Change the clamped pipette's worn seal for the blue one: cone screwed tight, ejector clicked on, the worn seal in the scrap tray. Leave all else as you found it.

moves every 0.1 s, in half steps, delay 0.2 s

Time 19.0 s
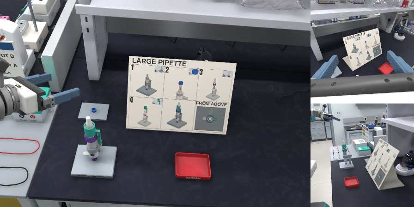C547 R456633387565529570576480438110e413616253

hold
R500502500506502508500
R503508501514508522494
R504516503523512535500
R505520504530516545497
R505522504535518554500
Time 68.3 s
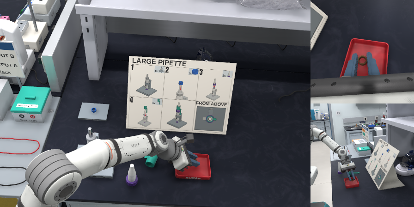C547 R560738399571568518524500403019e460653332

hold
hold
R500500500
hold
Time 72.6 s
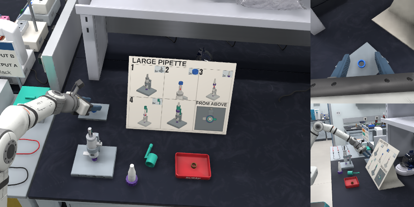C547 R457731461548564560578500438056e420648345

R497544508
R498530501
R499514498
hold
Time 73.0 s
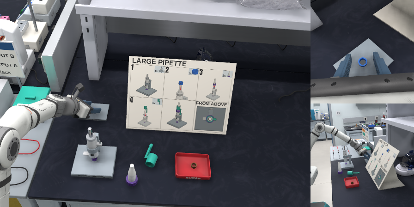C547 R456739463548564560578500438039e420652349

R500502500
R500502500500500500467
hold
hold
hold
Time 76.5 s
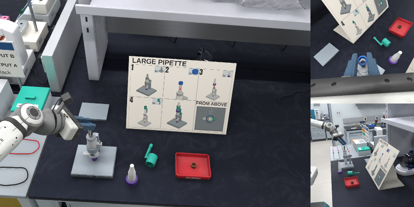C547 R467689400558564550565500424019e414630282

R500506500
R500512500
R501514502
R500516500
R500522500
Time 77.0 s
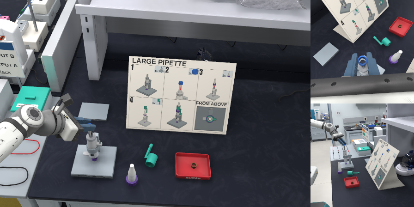C547 R467691400558564550565500424019e414630282

R500526500
R500530500
R500530500
R500524500
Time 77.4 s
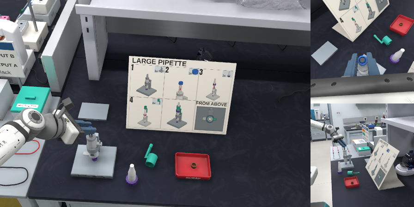C547 R467696400558564550565500424019e414630284

R500518500
R499516498
R500512500
R500506500
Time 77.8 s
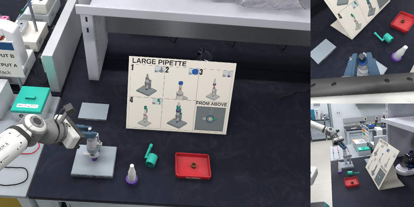C547 R467701400558564550565500424019e414630286

hold
hold
R500500500500500500500
hold
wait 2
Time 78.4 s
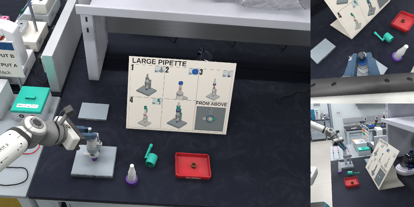C547 R467701400559563551565500424019e414630286

R500500500500500500518
hold
hold
hold
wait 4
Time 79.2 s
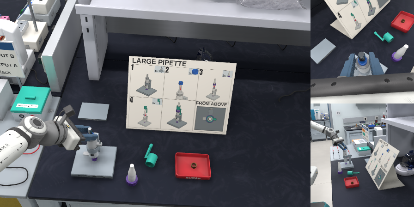C547 R467701400558563551565500424037e414630286

R500492500
R500470500499500503500
R502446499
R509432495497500504500
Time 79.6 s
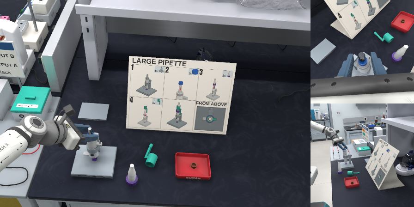C547 R467697400558564550565501424037e414630285

R523438488492502511504
R546464476484506522500
R565494469478506532508
R574516464475506538500
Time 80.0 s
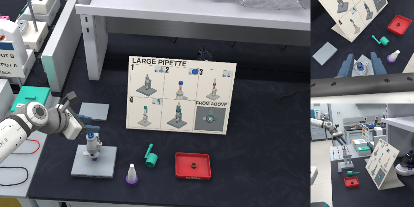C547 R474687396551574543563502422045e413630283

R573530462472506542503
R568548462471508540500
R564560462471508540504
R564562462468510539500
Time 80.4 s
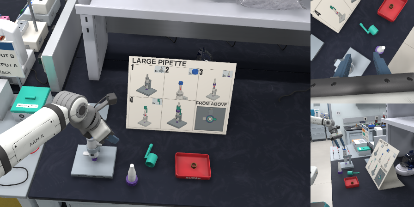C547 R487693389530591527559504419048e420630295

R559562465471508535500
R543562474476506528500
R524554481481506521500
R512544492488504511500
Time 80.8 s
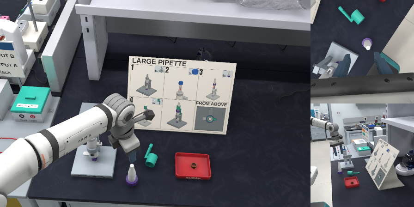C547 R499707382506600506554502416052e435635310

R504534498496502505503
R499516498
R499504498500500500500
hold
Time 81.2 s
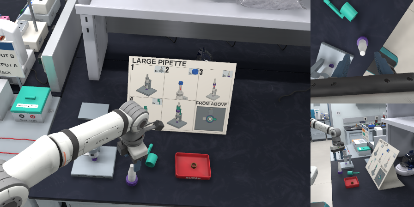C547 R501714381500600501552501415055e439636314

hold
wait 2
R500522500500500500496
R500546500500500500490
R500566500
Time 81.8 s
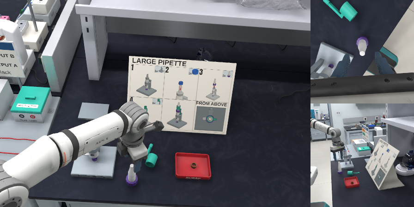C547 R501716381500600501552500415054e439637314

R500574500500500500495
R500572500
R502564499
R500546500
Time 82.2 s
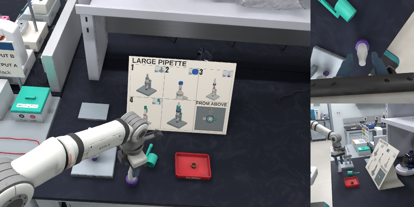C547 R501731381500600500552500415040e442638317

R500530500
R500514500
hold
hold
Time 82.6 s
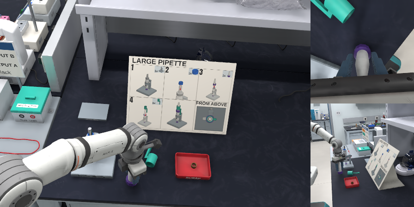C547 R501738381500600500552500415040e444640319

R500500500500500500460
hold
hold
hold
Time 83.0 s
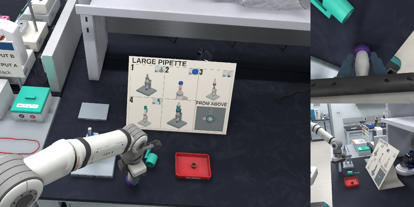C547 R501738381500600500552500415027e444640319

hold
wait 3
R500472500500498500500
R500442500500496500500
R499416498500496500500
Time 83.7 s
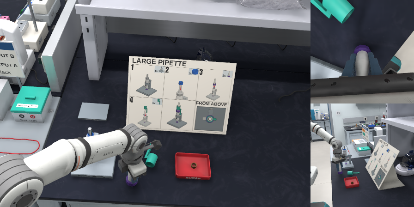C547 R501736381500600500552500415026e443639319

R500406500500494500500
R499398503500494500500
R491398505500492500500
R473404514500488500500
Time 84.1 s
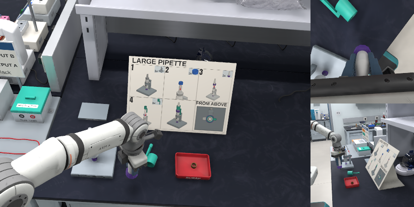C547 R501719381500600501555500417026e439637314

R456412520498486501500
R445416528498486501500
R441418530500484500500
R438420532500484500500
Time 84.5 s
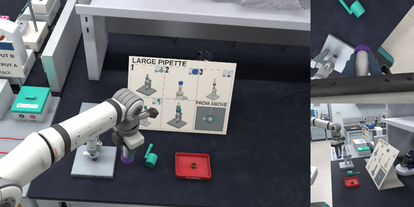C547 R492697385500600500564500423026e434635312

R435426531501484502500
R426448536501486502500
R421470539501488502500
R427492538500490500500
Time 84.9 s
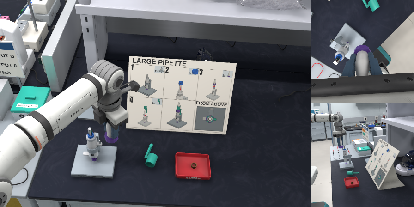C547 R480682391500600500571500430026e430634313

R443508529500492500500
R465520516
R485524506
R496516502
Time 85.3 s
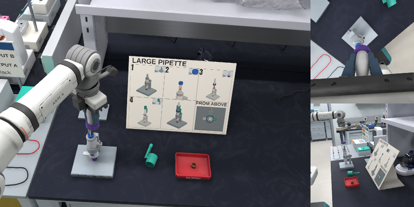C547 R465682398501600500576500435026e427634314

hold
hold
hold
R500512500
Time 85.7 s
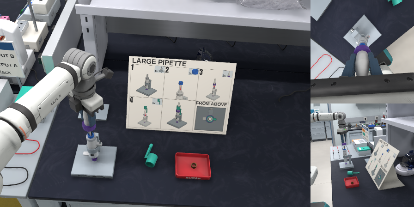C547 R465684399500600500576500435026e427634314

R500524500
R500534500
R500536500
R500534500
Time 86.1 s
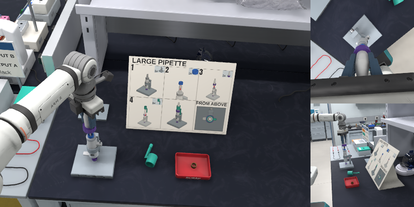C547 R465690399500600500576500435026e427634314

R500530500
R500522500
R500516500
R499514498
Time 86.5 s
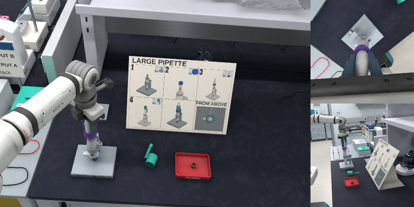C547 R465696399500600500576500435026e427634314

R500512500
R500508500
R500508500
hold
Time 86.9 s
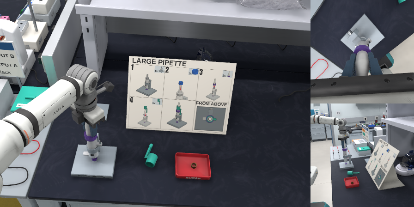C547 R465698399500600500576500435026e427634314

hold
R500504500500546500500
R500506500500592500500
R500506500500610500500
R500506500500612500500
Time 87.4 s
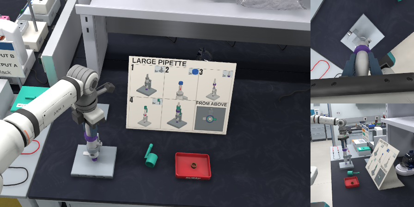C547 R465698399500600501559500420026e427634314

R500506500500612500500
R500506500500612500500
R498506501500612500500
R498506501498612501500
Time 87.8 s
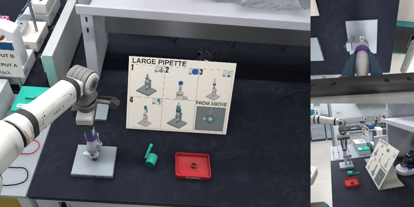C547 R465698398500600501482501402026e427634314

R498506501498614501500
R498506501499614498500
R500506500498612501500
R501506502498612501500
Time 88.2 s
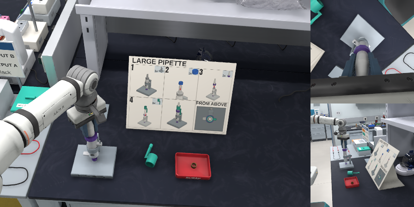C547 R465698398500600501415501448026e427634314

R501506502497612499500
R501506502498612501500
R501506502498614501500
R501506502498614501500
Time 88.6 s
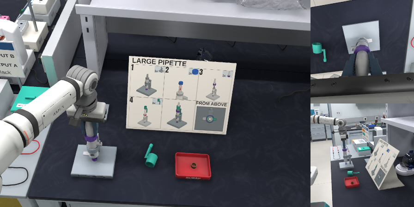C547 R465699398500600500407500537026e427634314

R501506502498612501500
R501506502498612501500
R501506502498612501500
R501506502498612501500
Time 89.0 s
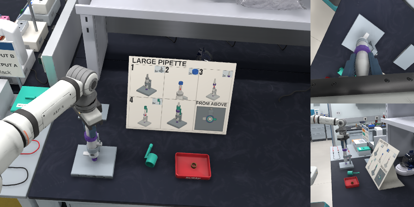C547 R465699398500600500465500594026e427634314

R502506499498614501500
R502506499498606501500
R502506499498566501500
R502506499498526501500
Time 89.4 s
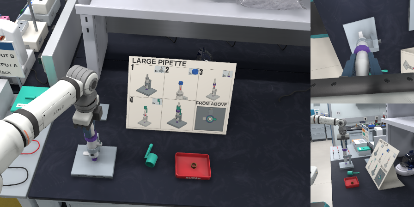C547 R465699399500600500536500593026e427634314

hold
hold
R500500500500500500500
hold
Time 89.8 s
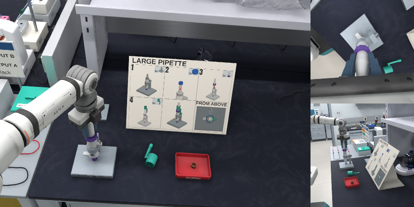C547 R465699399500600500554500584026e427634314

hold
hold
R500500500500500500510
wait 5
R500500500500496500500
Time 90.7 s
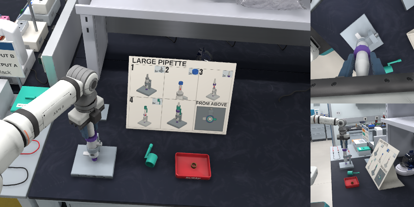C547 R465699399500600500554500584036e427634314

R500502500498462501500
R502504499498420501500
R502502499501396502500
R500500500501390502500
